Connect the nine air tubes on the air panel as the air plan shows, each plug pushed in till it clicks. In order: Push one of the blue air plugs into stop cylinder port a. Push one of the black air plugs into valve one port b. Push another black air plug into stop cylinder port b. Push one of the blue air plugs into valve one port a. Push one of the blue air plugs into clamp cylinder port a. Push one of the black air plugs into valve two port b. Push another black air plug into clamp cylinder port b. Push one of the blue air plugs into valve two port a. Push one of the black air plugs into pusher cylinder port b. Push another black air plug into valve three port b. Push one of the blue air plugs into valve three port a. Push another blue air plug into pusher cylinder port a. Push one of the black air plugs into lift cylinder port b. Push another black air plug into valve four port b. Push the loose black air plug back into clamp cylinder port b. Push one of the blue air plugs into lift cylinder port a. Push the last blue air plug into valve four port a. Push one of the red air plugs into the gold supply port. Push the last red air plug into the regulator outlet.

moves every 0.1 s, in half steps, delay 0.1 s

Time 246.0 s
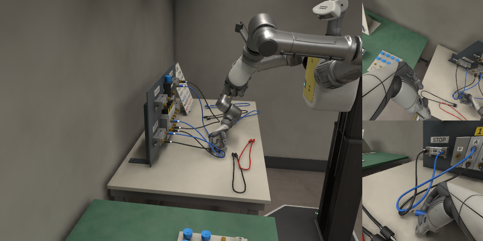C522 R547687613509583445401501485001t518538621i519562622m507547572r489544563e591603718 L547571508525566571567436537012t516470622i518429623m506453580r489457571e637537469

R501500502t503524490i505478487m500501498r500501498
R501494504t503526488i505476485m500501498
R501486504498502501500t503527488i505476484m500501498r500501498
R501470504498508501500t502522491i504480488m500501498r500501498
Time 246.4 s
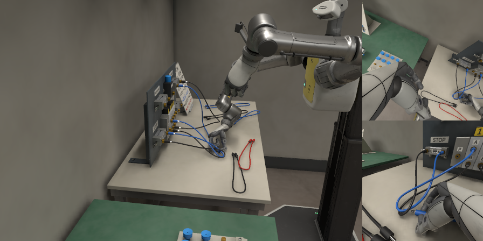C522 R547686614509583445401500486000t518539621i519562622m507548569r489546561e591603718 L546572508525566571567436537012t516470622i518429623m506453580r489457571e637537469

R501456504500518500500t501516494i503484492m500501497r500501498
R501442504501528497500t501511496i502489495r500501498
R500432506502538493500t501513496i502487494r500501499
R496424512501548491500t501516494i501484492
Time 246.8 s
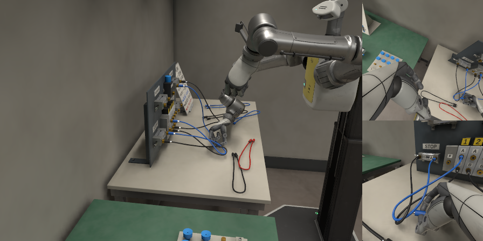C522 R546675615500583444400503505001t518539622i520562623m507549566r489547559e593603721 L547571508525566571567436537012t516470622i518429623m506453580r489457571e637537469

R493422516500554489500t502519492i503482489m500500501r500500501
R488424520498556488500t502521490i504479487
R483426524497558486500t503524488i505477485
R477430530497558486500t503526487i506475484
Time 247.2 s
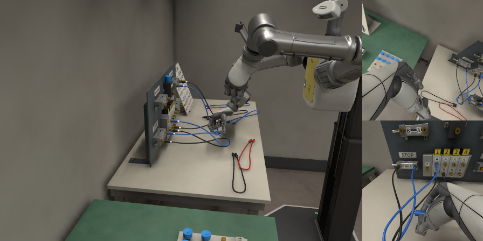C522 R543659619485583446410512543000t518539621i519562623m507549567r489547560e591602719 L547572508525566571567436537012t516470622i518429623m506453580r489457571e637537469

R471438535495556487500t503526487
R464448540494558490500t503526487
R457456544494558490500t503526487
R452466547492558490500t503526487
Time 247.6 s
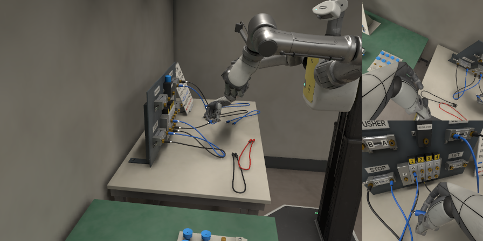C522 R534648627471582451436521574000t518539621i519562623m507549567r489547560e588599716 L546572508525566571567436537012t516470622i518429623m506453580r489457571e637537469

R448478548490556491500t503526487
R443488548490558491500t503526487
R443498546488558492500t503526487e482488470
R439508543487556494500t503526487e481484469
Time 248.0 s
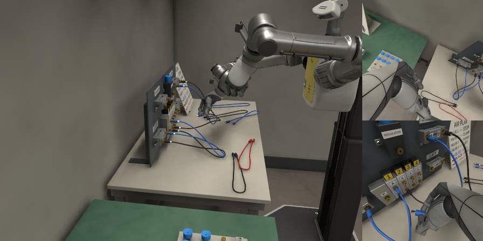C522 R522646637458581459473531591000t518539621i519562623m507549567r489547560e586598711 L546572508525566571567436537012t516470622i518429623m506453580r489457571e637537469

R434514540489556498500t503526487
R438520535489550498500t503526487
R441524529489542500500t503526487
R447524523491530499500t503526487
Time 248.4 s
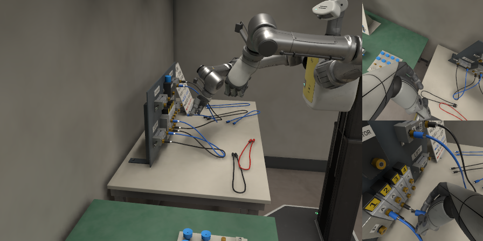C522 R508650645447579470507540592000t518539621i519562623m507549567r489547560e583598704 L546572508525566571567436537012t516470622i518429623m506453580r489457571e637537469

R457520517494518500500t503526487
R470514512496510501500t503526487
R483508506t503526487
R493504505t503526487
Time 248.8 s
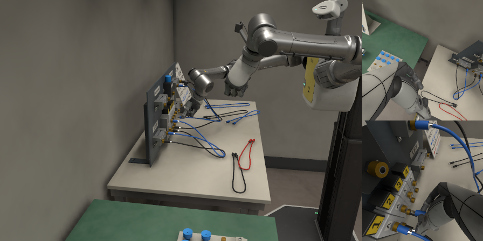C522 R500654647445579472516543589000t518539621i519562623m507549567r489547560e582599700 L546572508525566571567436537012t516470622i518429623m506453580r489457571e637537469

Rt502522490i504480488
Rt501516494i503484492m500500499r500501499
Rt501511496i502489495
Rt501511496
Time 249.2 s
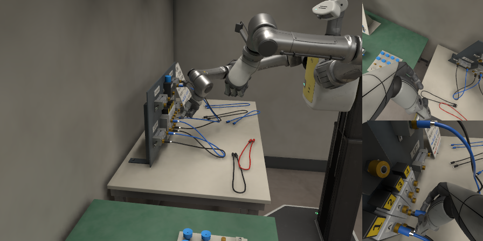C522 R500654647444578472515542589000t518539622i521562623m507549567r489548559e582599700 L547571508525566571567436537012t516470622i518429623m506453580r489457571e637537469

Rt501512496r500499500
Rt501512496m500500501
Rt501512495r500499501
Rt501512495
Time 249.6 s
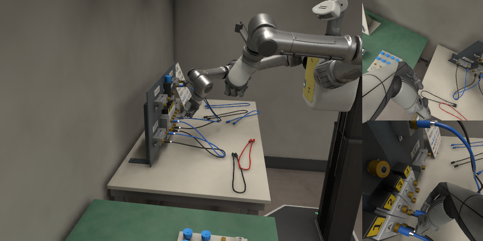C522 R500654647444578472515542589001t518539622i519562623m507549567r489547559e582599700 L546572508525566571567436537012t516470622i518429623m506453580r489457571e637537469

R501498502t501512495
R497498503t501512496
R495498504t501512496
R491498505t501512496
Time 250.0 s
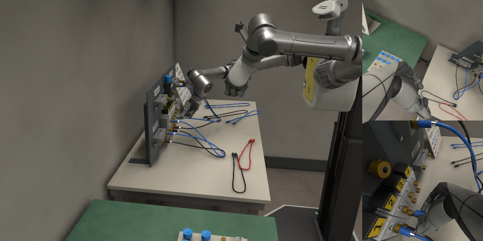C522 R499654648444578472515542589001t518539622i519562623m507549567r489547560e582599700 L546572508525566571567436537012t516470622i518429623m506453580r489457571e637537469

R491498504t501512495
R491498504t501512495
R493498503t501512495
R494498502t501512496
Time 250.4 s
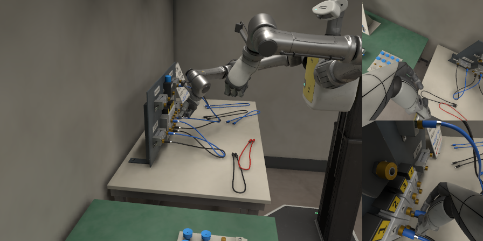C522 R496654648445578472515542589001t518539621i519562623m507549567r489547560e581599698 L546572508525566571567436537012t516470622i518429623m506453580r489457571e637537469

R498498501t501512496
Rt501513495i503487493
Rt501516493i503484491
Rt502519492i504482489
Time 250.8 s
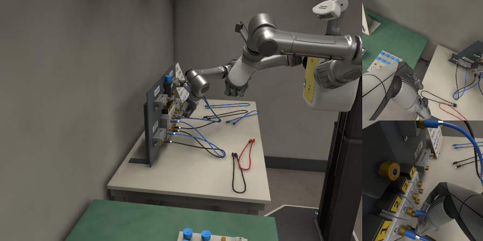C522 R496654648444578472515542589000t518539621i519562623m507549567r489547560e581598698 L547571508525566571567436537012t516470622i518429623m506453580r489457571e637537469

Rt502521490i504479487
R501498502t502518492i504482489
Rt502523490i505478487
R500500500t502525489i505476485
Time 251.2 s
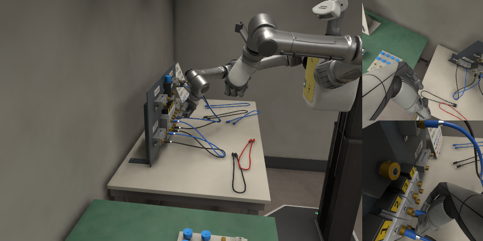C522 R496654648444578472515542589000t518539621i519562623m507549567r489547560e581598698 L547571508525566571567436537012t516470622i518429623m506453580r489457571e637537469

R497500499t503526488i506475484
R492500501t503526487
R488498502t503526487
R486498503t503526488
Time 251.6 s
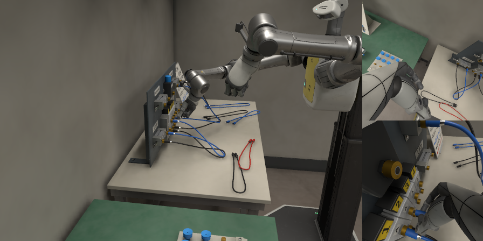C522 R495654648444578472515542589000t518539621i519562623m507549567r489547560e581598697 L547571508525566571567436537012t516470622i518429623m506453580r489457571e637537469

R487498505t503526488
R485498506t503526488
R485498506t503526488
R485498506t503526488
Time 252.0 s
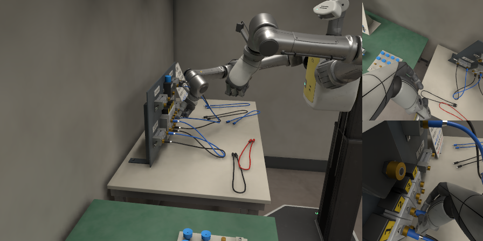C522 R494654648445579472516542589000t518539621i519562623m507549567r489547560e581598696 L547571508525566571567436537012t516470622i518429623m506453580r489457571e637537469

Rt503526488
Rt503526488
Rt503526488
R486500503t503526488
R488500502t503526488
R490502502t503526488
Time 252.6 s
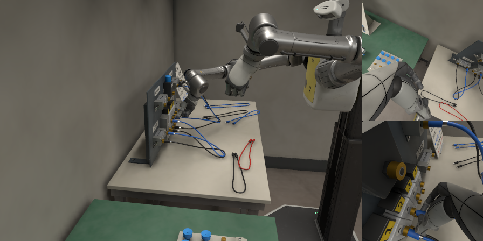C522 R494654648444578472516542589000t518539621i519562622m507549567r489547560e580598696 L547571508525566571567436537012t516470622i518429623m506453580r489457571e636537469

R492504501t503526488
R492504501t503526488
R494502500t503526488
R494500500t503526488
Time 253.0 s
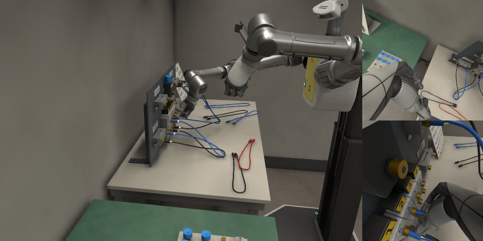C522 R493655648444578473516542589000t518539621i519562622m507549567r489547560e580598696 L546572508525566571567436537012t516470622i518429623m506453580r489457571e637537469

Rt503526488
Rt503526488
Rt503526488
Rt503526488
Rt501516494i503484492 L500500506500502500500
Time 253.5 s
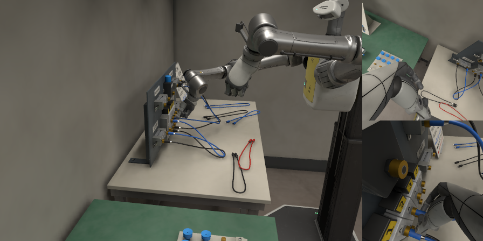C522 R493655648444578473516542589000t518539621i519562622m507549567r489547560e580598695 L547571508525566571567436537012t516470622i518429623m506453580r489457571e637537469

R501500502t500503499i500497499 L503502518499504503500
R503498501t500499500i500500501 L507508536498504505500
Ri499500500 L513516555497506508500
R503496501t500499500i500500499 L517526573496510512500
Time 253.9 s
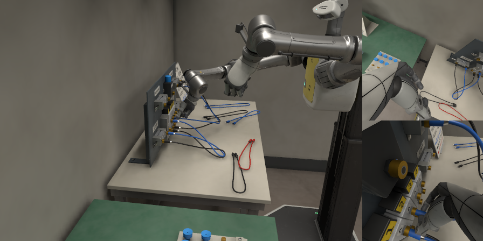C522 R493655648444578472515542589003t518537621i519564623m507549567r489547560e580598696 L547574515525568569570438536012t516470622i518429623m506453580r489457571e638537469

R507492502i500500499 L520538586495512515500
R513484506t500497500i500503499 L521550593496512517500
R519474510500498500500t499494500i499506500m500499505r500498504 L521558593496512517500
R525464514t499495501m500499506r500497507e506496526 L522564590496514517500
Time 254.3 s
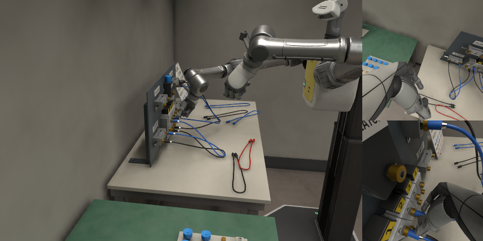C522 R495652649444578472515542589007t517535621i518567622m507549568r489546561e581597699 L551584533523573564579448531012t516470622i518429623m506453580r489457571e638536469

R532456516498496501500m500500506r500498508 L521570588496514517500
R539446524498494501500i500501501m500500506r500499506 L518574585498514518500
R544434530497490499500t500499500m500500506r500500504 L517576583498514518500
R549428539497488499500t500499500m500499504r500500503 L518578581498514518500
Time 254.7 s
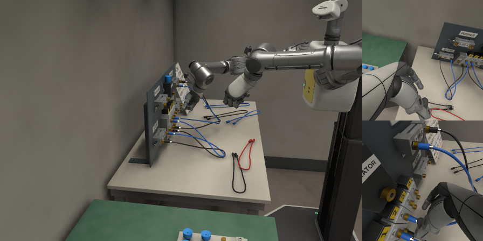C522 R504639654446578468510544589012t517531622i518571624m507548578r489544570e584594709 L555602552521578559589460522012t516470622i518429623m506453580r489457571e632540469

R554422546496486500500m500499503r500500502 L519582576498512518500
R558418550496484500500 L518584575498512518500
R560418556495482498500m500500502e540470577 L517584573498514518500
R559418559495482498500 L516586569498514518500
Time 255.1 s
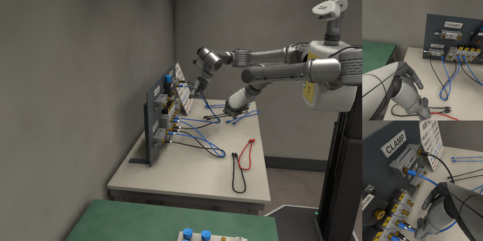C522 R516622664450576460499546589012t516531622i518571624m507547580r489544571e591587726 L558620567517581557595471513012t516470622i518429623m506453580r489457571e619549469

R560420561495484498500 L515590567498512518500
R558420561493484498500 L514590565498512518500
R559422563493482498500 L515592561498512518500
R559424565495482498500 L514594559498512518500
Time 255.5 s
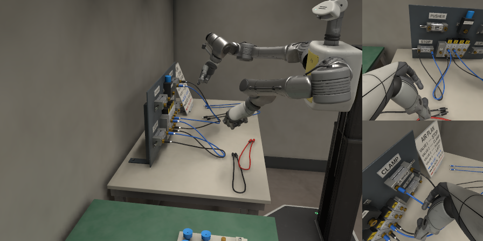C522 R526608675454575452491550586012t516531622i518571624m507547580r489544571e602579741 L560637579513582555598481505012t516470622i518429623m506453580r489457571e604564473

R561424569496482500500 L513598555501512519500
R559426569495482498500 L512600549501512519500
R560428571495482498500 L511600541500512517500e475604529
R560428571495482498500e574474548 L509594533499510515500e485594527
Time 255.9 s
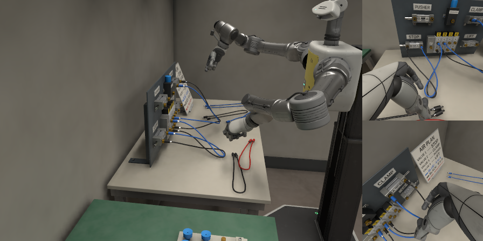C522 R540591690462573444479553583012t516531622i518571624m507547580r489544571e618572754 L562660590508583555600494494012t516470622i518429623m506453580r489457571e596585479

R560430571495482498500 L507580523501508513500e503588520
R559432574495482498500 L506566515501504508500e519582510
R559434574495482498500 L503544507500502506500e521560505
R561436575495484498500 L503526501e514536503
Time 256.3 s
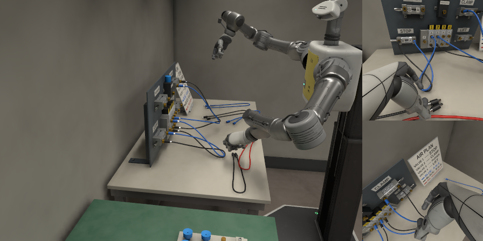C522 R551579703469572438471555578012t516531622i518571624m507547580r489544571e635566763 L563672593506583556600499490012t516470622i518429623m506453580r489457571e598601481

R560438578495484498500 L502512499e507518502
R560442578495482498500
R561444579495482498500
R561448581495482498500
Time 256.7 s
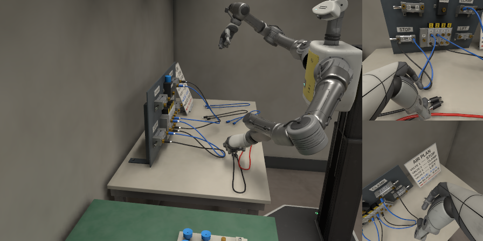C522 R565566722479570431462559571012t516531622i518571624m507547580r489544571e653560767 L563673593505583556600500490012t516470622i518429623m506453580r489457571e599603481

R561454581497484497500
R562462583497484497500
R563474585497484497500
R562490583497484497500
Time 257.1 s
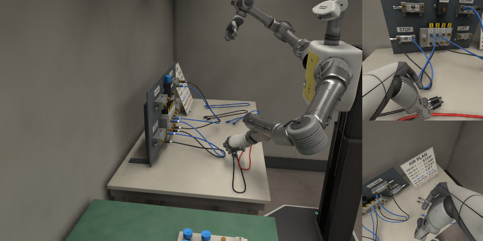C522 R578559740489568427455561565012t516531622i518571624m507547580r489544571e669554768 L563673593505583556600500490012t516470622i518429623m506453580r489457571e599603481

R557514576497484497500e561488496
R551534566497484497500
R539548551499488496500
R529550536499490496500
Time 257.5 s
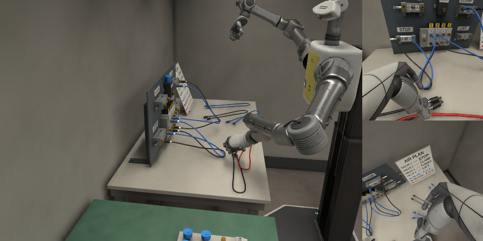C522 R587564752496566425450563559012t516531622i518571624m507547580r489544571e679554767 L563673593505583555600500490012t516470622i518429623m506453580r489457571e599603481

R518544519
R509528507499496498500
R506512500
hold
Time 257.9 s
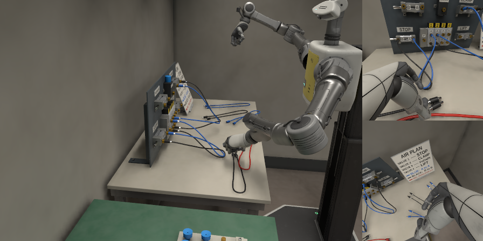C522 R589571755500566425449565556012t516531622i518571624m507547580r489544571e680560768 L562673593505583555600500490012t516470622i518429623m506453580r489457571e599603481

R505498496502500499500
R503498497
hold
hold
L499498498
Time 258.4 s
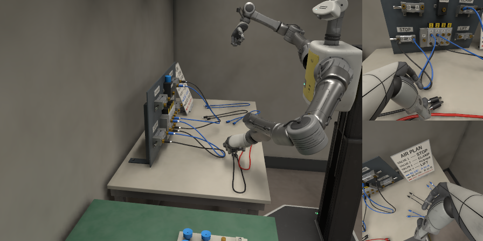C522 R589571755500566425449564557012t516531622i518571624m507547580r489544571e680560768 L563673593505583555600500490012t516470622i518429623m506453580r489457571e599603481

L499498496
hold
hold
hold
L499508509e501522508
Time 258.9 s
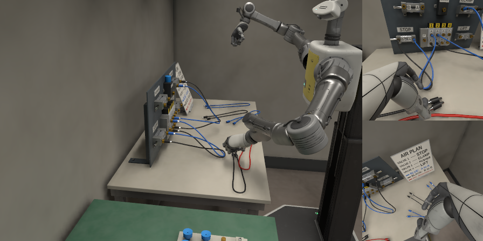C522 R589571755500566425449564557012t516531622i518571624m507547580r489544571e680560768 L562673593505583555600500490012t516470622i518429623m506453580r489457571e599603481

L496520519e504542516
L494532528e499552524
L491536531e494550530
L493534526e501550525
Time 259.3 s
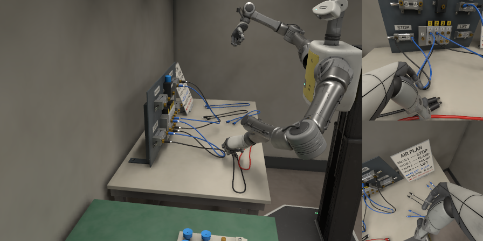C522 R589571755500566425449564557012t516531622i518571624m507547580r489544571e680560768 L561679599505583555600500490012t516470622i518429623m506453580r489457571e599612486

L496528517e512546519
L492518507e509530512
L486510503
L481510501
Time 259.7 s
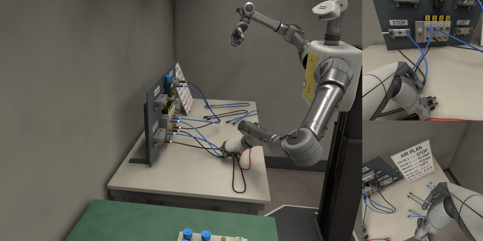C522 R590571755500566425449564557012t516531622i518571624m507547580r489544571e680560768 L558683601505583555600500490010t517468621i518429623m506453580r489457571e600618488

L477510502t500502502
L477514500
L477516500t499503503
L480520499
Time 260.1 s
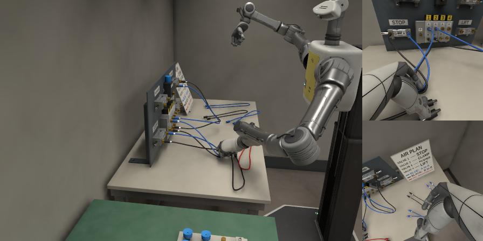C522 R590571755500566425449564557012t516531622i518571624m507547580r489544571e680560768 L554684602506583555600500490009t517466620i518430623m506453580r489457571e597617490

L485518499t499504504
L495520498t499504503
L503524497t499502502i500501500
Lt500497500i500505500
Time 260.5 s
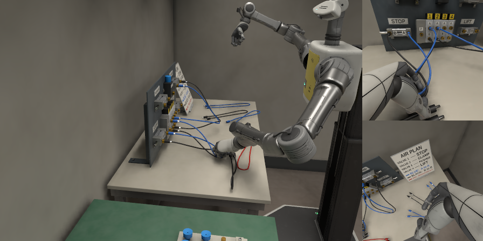C522 R590571755500566425449564557012t516531622i518571624m507547580r489544571e680560768 L551684602506583555600499490010t517467622i518430623m506453580r489457571e595617491

Lt501496500
Lt500497501
Lt500499502i501505500
Lt500499502i501505500
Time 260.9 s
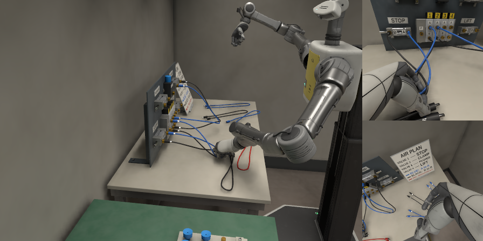C522 R590571755500566425449564557012t516531622i518571624m507547580r489544571e680560768 L551684602507583555599498490003t518462621i518433624m506453580r489457571e595616491

Lt500499502i501505500
Lt500498501i500506499
Lt500497501i500507499
Lt500501501i500503499
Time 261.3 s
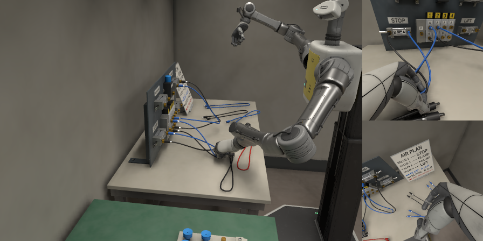C522 R590571755500566425449564557012t516531622i518571624m507547580r489544571e680560768 L551684602507583555599498490000t518459622i518435625m506453580r489457571e595616491

Lt500498499i501506497m500500499
Lt501494498i502510495m500500497r500499497
Lt501490497i503513494m500500496r500500497
Lt501490497r500500497
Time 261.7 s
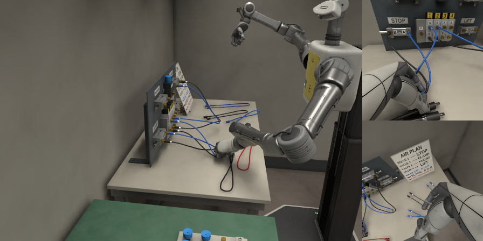C522 R590571755500566425449564557012t516531622i518571624m507547580r489544571e680560768 L551684602507583555599499490000t518459622i519437625m506453577r489456569e595616491

Lt501490497m500500497r500500497
Lt501491497m501500497r500500497
Lt501491497m501500497r500500497
Lt501491497m500500497r500499497
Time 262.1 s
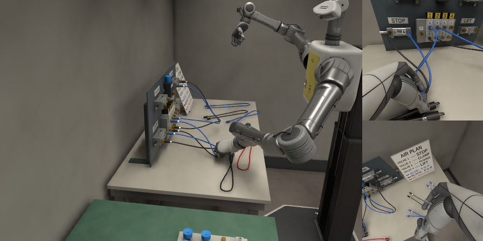C522 R590571755500566425449564557012t516531622i518571624m507547580r489544571e680560768 L551684602507583555599499490000t518458622i520437625m507453574r489456565e595616491

Lt501491497m500500497r500499497
Lt501491497m500500497r500499497
Lt501491497m500500497
Lt501491497m500499497r500499498
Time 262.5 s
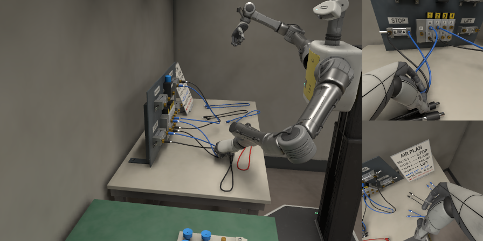C522 R590571755500566425449564557012t516531622i518571624m507547580r489544571e680560768 L551684602507583555600499490000t518458622i520437625m507453569r489455562e595616491

Lt501491497
Lt501491497m500499499r500498499
Lt501491497m500499499
Lt501491497
Lt501491497
Lt501491497
Lt501491497
Lt501491497
Lt501491497
Lt501491497
Lt501491497
Lt501491497
Lt501491497
Lt501491497
Lt501491497
Lt501491497
Lt501491497
Lt501491497
Lt501491497
Lt501491497
Lt501491497
Lt501491497
Lt501491497
Lt501491497
Lt501491497
Lt501491497
Lt501491497
Lt501491497
Lt501491497
Lt501491497
Lt501491497
Lt501491497
Lt501491497
L504520499t501491497i501512494
L504510499t500496498i500508495m500501503r500501502
L502502499t499505500i499499498m500502508r500503507
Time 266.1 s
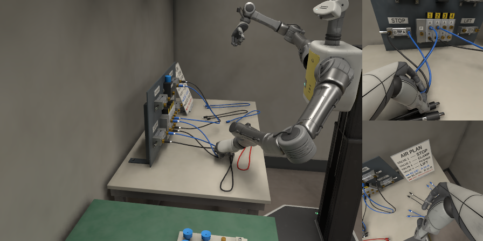C522 R590571755500566425449564557012t516531622i518571624m507547580r489544571e680560768 L552684602507583555600499490000t518458622i520437625m507451567r489453560e595616491

L502500499t498510501i498493499m500500509r500501508
L504498499t498511501i499492500m500500510r500503508
L504492499t498510501i499493500m500500507r500501505
L503486497t499508500i500498500m500500505
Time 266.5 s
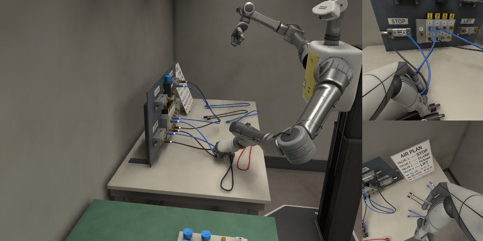C522 R589571755500566425449564557012t516531622i518571624m507547580r489544571e680560768 L551684602506583555600500490009t517467622i518430624m507453578r489456569e596617491

L503476497t500503500
L508468493t500499500m499500500
L520468484m500500499
L530474473
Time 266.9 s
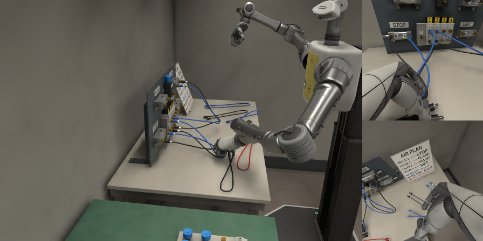C522 R589571755500566425449564557012t516531622i518571624m507547580r489544571e680560768 L552679601505583555600500491014t516471622i518429624m507453581r489456571e597613488

L540478465t500499500
L541480463
L533486470
L524490480
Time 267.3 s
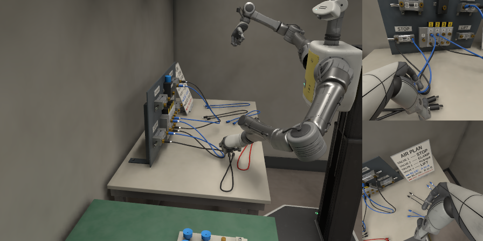C522 R589571755500566425449564557012t516531622i518571624m507547580r489544571e680560768 L561674594505583555600501491013t516470622i518429624m507453580r489456571e603609481

L513496489
hold
hold
hold
